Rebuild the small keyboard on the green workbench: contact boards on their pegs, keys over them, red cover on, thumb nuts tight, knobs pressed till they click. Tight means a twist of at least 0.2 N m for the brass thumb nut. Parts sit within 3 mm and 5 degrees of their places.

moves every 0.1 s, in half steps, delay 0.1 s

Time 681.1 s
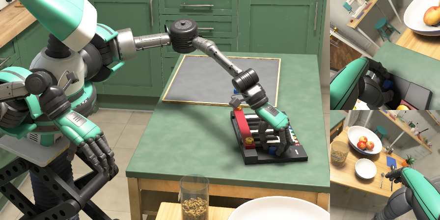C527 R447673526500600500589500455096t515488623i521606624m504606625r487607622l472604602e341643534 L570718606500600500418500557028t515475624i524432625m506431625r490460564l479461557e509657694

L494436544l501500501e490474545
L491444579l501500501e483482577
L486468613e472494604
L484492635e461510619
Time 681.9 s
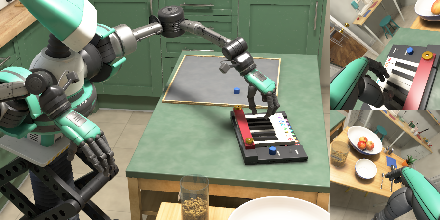C527 R447673526500600500589500455096t515488623i521606624m504606625r487607622l472604602e342643534 L566705643501600499418501557029t515475624i524431625m506431625r490460566l479461559e497655727

L481500639
L483502639
L483500639
L481502641
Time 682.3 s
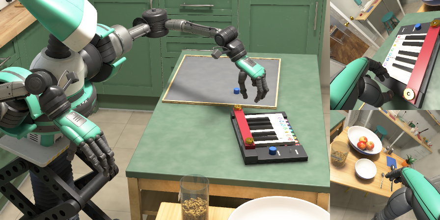C527 R447673526500600500589500455096t515488623i521606624m504606625r487607622l472604602e342643534 L562705672501600499418501557029t515475624i524431625m506431625r490460566l479461559e481662745

L481500639
L484504633
L485508621e446528519
L487518601
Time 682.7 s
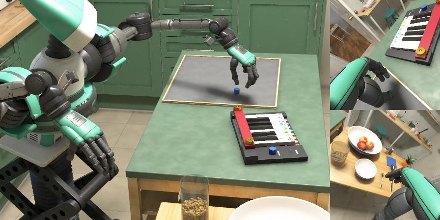C527 R446673526500600500589500455096t515488623i521606624m504606625r487607622l472604602e342643534 L559706701500600499418501557029t515475624i524431625m506431625r490460566l479461559e465668754

L491526579502498500500
L493534554
L498532526
L499524510
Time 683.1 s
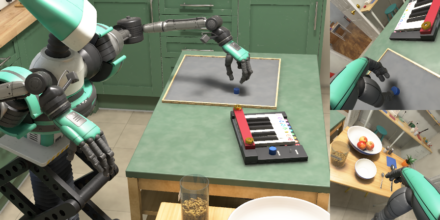C527 R447673526500600500589500455096t515488623i521606624m504606625r487607622l472604602e341643534 L556711719500600500418500557029t515475624i524431625m506431625r490460566l479461559e458672757

hold
hold
hold
L500512500
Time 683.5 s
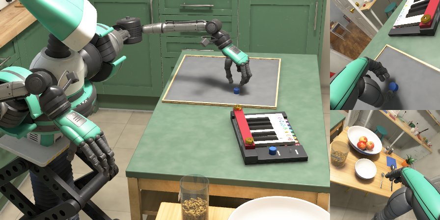C527 R447673526500600500589500455096t515488623i521606624m504606625r487607622l472604602e341643534 L556714720500600500417500556029t515475624i524431625m506431625r490460566l479461559e457672757

L502524500
L502528500
L500524500
L500518500
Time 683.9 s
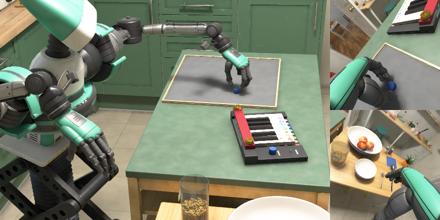C527 R447673526500600500589500455096t515488623i521606624m504606625r487607622l472604602e341643534 L557718720500600500417500556029t515475624i524431625m506431625r490460566l479461559e457672757

L500512500
hold
hold
Lt500497500i500503500m500502500
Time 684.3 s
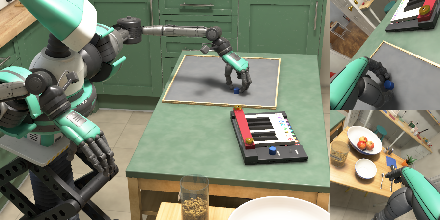C527 R447673526500600500589500455096t515488623i521606624m504606625r487607622l472604602e341643534 L557721720500600500417500556029t515475624i524431625m506431625r490460566l479461559e457672757

Lt500495500i500505500m500508500
Li500505500m500504500
Lt500496500i500505500m500504500
Lt500496500i500505500m500504500
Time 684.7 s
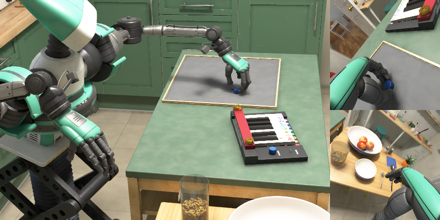C527 R447673526500600500589500455096t515488623i521606624m504606625r487607622l472604602e341643534 L557721720500600500417500556019t515471624i524436625m506437625r490460566l479461559e457672757

Lt500496500i500505500
Lt500495498i500503499m500501499
Lt502482494i499508497m500506497r500500498l500499498
Lt503471488i498513495m499511494r500500497l500500497
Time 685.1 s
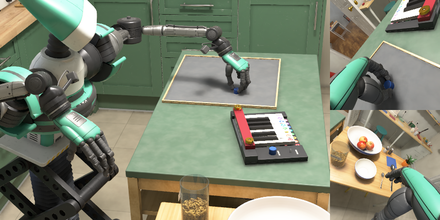C527 R447673526500600500589500455096t515488623i521606624m504606625r487607622l472604602e341643534 L557721720500600500417500556016t515469624i524438626m506438625r490460566l479461559e457672757

Lt503471488i497515494m499513494l501500497
Lt503471487i497516493m499514493r500500497l501500497
Lt504471487i497518493m500515493r500500497
Ll500500498
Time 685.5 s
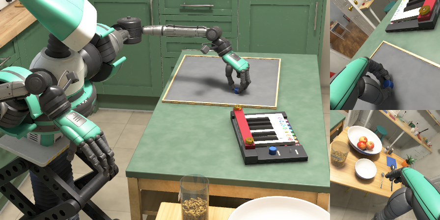C527 R447673526500600500589500455096t515488623i521606624m504606625r487607622l472604602e341643534 L557721720500600500417500556012t515466623i524439625m505439624r490460562l479461556e457672757

L500496500i496517494r500500497l500500498
L500480500t504472488i496516494m500514494l500500498
L501460494t504474489i496515494m500513494r500499497l500499498
L507438468t504476491i497515495m500512495l500499498e519498494
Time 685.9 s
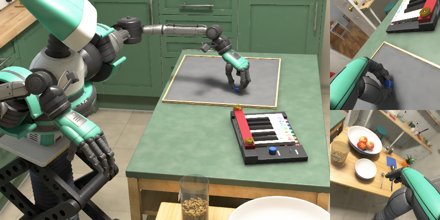C527 R447673526500600500589500455096t515488623i521606624m504606625r487607622l472604602e341643534 L557717720500600500417500556012t515466624i525439625m506439625r490460559l479461553e457672757

L514430437t503478491i497514495m500511495r500499498
L525444402t503479492i497513495r500499498l500499499
L531470378t502480493m499510496l500499499
L532488366i497512496r499499499
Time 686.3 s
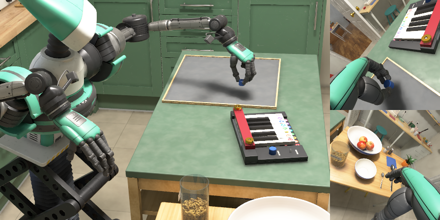C527 R446673526500600500589500455096t515488623i521606624m504606625r487607622l472604602e341643534 L560706705500600500417500556013t515467624i525439625m507439625r490459557l478459551e464669755

L532496364t503480493m499509496r499498499l500499499
L532500364
L532500364
L532498364498502498500t503479492i497513495e577468427
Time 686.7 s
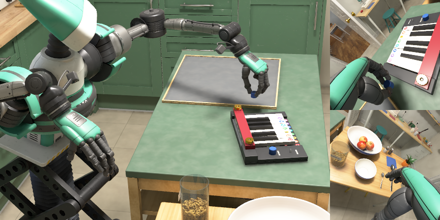C527 R447673526500600500589500455096t515488623i521606624m504606625r487607622l472604602e341643534 L567705676499600501417499556013t516467624i524439625m505440625r490457556l478458550e481662745

L530498366e574466416
L532498366t502478492m500509496e569468406
L532500366t502476491i498514495m500510496e561476399
L532500366e556484389
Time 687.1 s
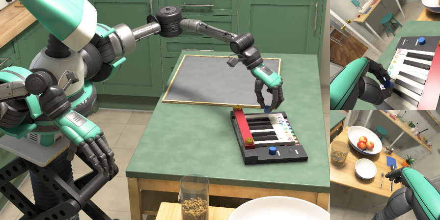C527 R447673526500600500589500455096t515488623i521606624m504606625r487607622l472604602e341643534 L574705647499600500418499557013t516467624i524439625m505440625r490457556l478458550e496655727

L532498366e547490382
L529502374e535498385
L528504388e524502388
L524514410t503478492e515508403
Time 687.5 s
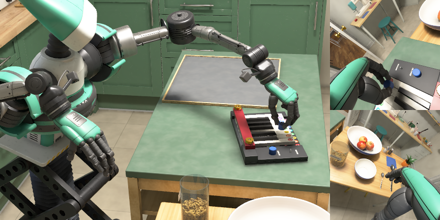C527 R447673526500600500589500455096t515488623i521606624m504606625r487607622l472604602e341643534 L580706620499600501418499557013t515467624i524439625m505439625r490457556l478458550e507652703

L518520431
L512526461
L507526485
L504516498t503479492i497513495m500509495
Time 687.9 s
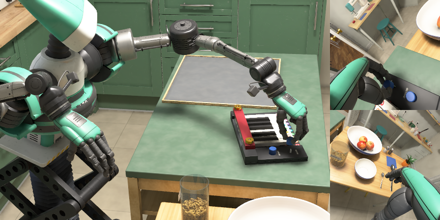C527 R447673526500600500589500455096t515488623i521606624m504606625r487607622l472604602e342643534 L583710607500600500418500557013t515467624i524439625m505440625r490457556l478458550e509655686

hold
hold
L500500500
Lt503476491i497514495m500510496
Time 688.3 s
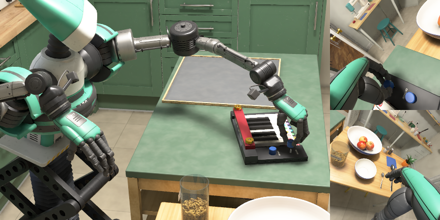C527 R447673526500600500589500455096t515488623i521606624m504606625r487607622l472604602e341643534 L584712607500600500418500557013t516467624i524439625m505440624r490457556l478458550e509656685

L502506502i497515495
L504510502t503475490
L502512502t502476490i498515494
L500514500t502477491
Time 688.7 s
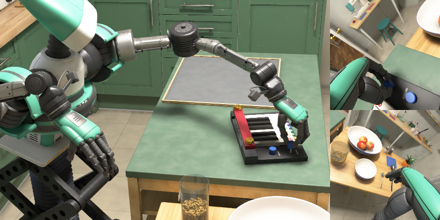C527 R447673526500600500589500455096t515488623i521606624m504606625r487607622l472604602e342643534 L584714607500600500418500557013t516467624i523438626m505439625r490457556l478458550e509657685

L500516502
L500516500
L500514500
L500516500
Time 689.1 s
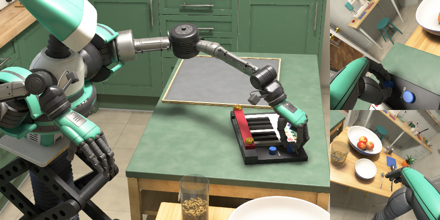C527 R447673526500600500589500455096t515488623i521606624m504606625r487607622l472604602e342643534 L584717607500600500418500557013t515467624i524439625m505440625r490457556l478458550e509658685

L500516502
L500520502i498513495
L502526502
L502528502
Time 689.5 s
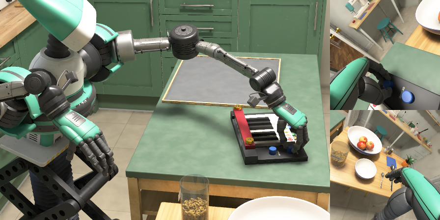C527 R446673526500600500589500455096t515488623i521606624m504606625r487607622l472604602e341643534 L584718607501600499418501557013t515468624i524440625m505440624r490457556l478458550e509659685

L500528502t503475490i497514495
hold
Lt503473489m501510496
L502520502i497514495
hold
L500514500
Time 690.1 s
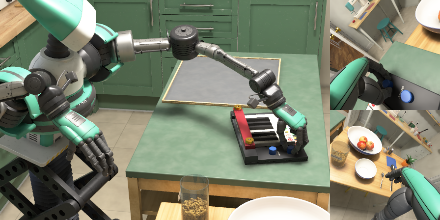C527 R446673526500600500589500455096t515488623i521606624m504606625r487607622l472604602e342643534 L584719607501600499418502557012t516467624i524440625m506440624r490457556l478458550e509660685

L500506500502500504500t502474490m499509496
L500502500
L500498500t502476491i497514495
L502494500500500500500t503477491i497513495
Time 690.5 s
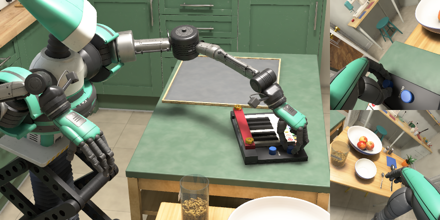C527 R446673526500600500589500455096t515488623i521606624m504606625r487607622l472604602e342643534 L584719607500600500418500557012t515467624i524440625m505440624r490457556l478458550e509660685

L502494500m501509496
Lt503478492i497512496m501508497
hold
L500494500t502479492m500507497
Lt502479493i497512496
Lt501485495i498509497m500505498
L500498500t500495499i499503499m500502499
Lt500501500i500499500m500499500
Li500498500
Lt500501500i500498500m500498500
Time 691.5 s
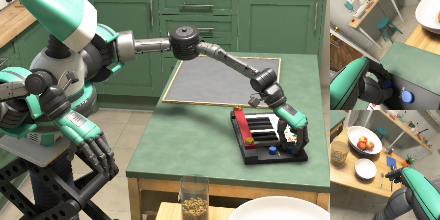C527 R447673526500600500589500455096t515488623i521606624m504606625r487607622l472604602e341643534 L584718607500600500418500557015t515469624i524439625m506440625r490457556l478458550e509660685

Lt500501500i500498500m500497500
Lt500505500i500495500m500494500r500501501l500501501
Lt500505499i500495500m500494500r500501502l501503503
Lt500504500r500502506l500501504
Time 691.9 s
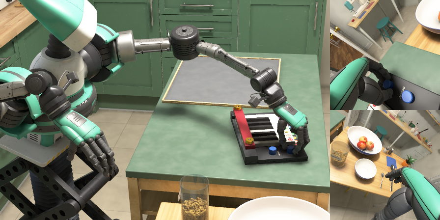C527 R447673526500600500589500455096t515488623i521606624m504606625r487607622l472604602e342643534 L584718607500600500418500557021t515472625i524436625m506436625r490457556l478458551e509660685

Lt500501500r500501504l501502504
Lr501503504l501501505
L500494500i499500500r500501505l501501504
L500486500l500500503
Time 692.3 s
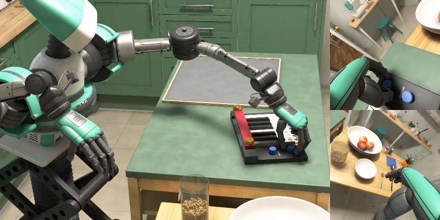C527 R447673526500600500589500455096t515488623i521606624m504606625r487607622l472604602e342643534 L584718607500600500418500557028t515475624i524432625m506432625r490459561l478461555e509660685

L500468500l500500502e498480500
L498448502r500500502
L498428502t500506500i500494500m500494500r500500501
L500416500t500511500i500489500m500488500
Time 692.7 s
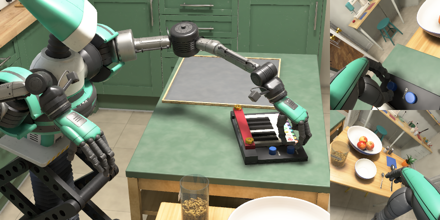C527 R447673526500600500589500455096t515488623i521606624m504606625r487607622l472604602e342643534 L584712607500600500418500557028t515475624i523432625m506432625r490460565l478461559e509656685

L500412500t500515500i500485500m500485500
L498414500
L498426500e493468489
L500444500
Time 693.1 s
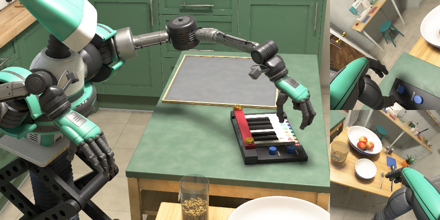C527 R447673526500600500589500455096t515488623i521606624m504606625r487607622l472604602e342643534 L584694607500600500418500557055t515488624i523418626m506418625r490460566l478461559e508650684

L500464500
hold
L500496500
hold
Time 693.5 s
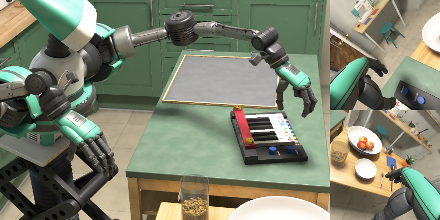C527 R446673526500600500589500455096t515488623i521606624m504606625r487607622l472604602e341643534 L584686607500600500418500557059t515490624i523416625m506416625r490460566l478461559e507647683

hold
hold
hold
hold
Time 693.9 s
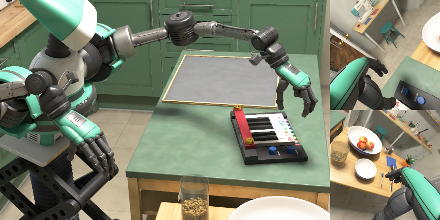C527 R447673526500600500589500455096t515488623i521606624m504606625r487607622l472604602e341643534 L584686607500600500418500557059t515490624i523416625m506416625r490460566l478461559e507647683

hold
hold
hold
hold
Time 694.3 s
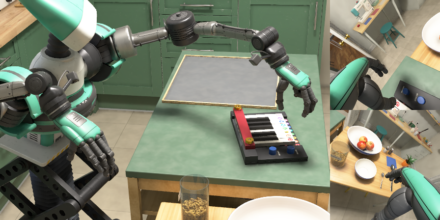C527 R447673526500600500589500455096t515488623i521606624m504606625r487607622l472604602e341643534 L584686607500600500418500557059t515490624i523416625m506416625r490460566l478461559e507647683

done
